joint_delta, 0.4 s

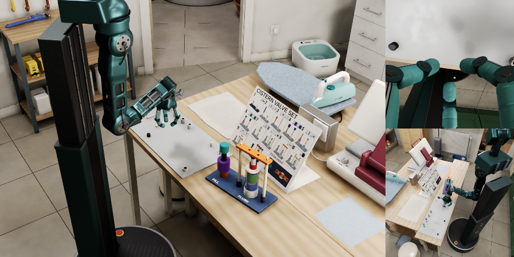R joints -51 -11 121 34 -87 124, 197 244 153, 1 1 -100, 38 -93 0, 31, tips 0 -24 152, 21 12 153, -20 12 153. Torso joints 836. Base. Camera 620 -1556 1431, -14 80 -58, 99 16 -1

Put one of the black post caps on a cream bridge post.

R286533325484665501501t500499500i500500500m500500500 B500500500
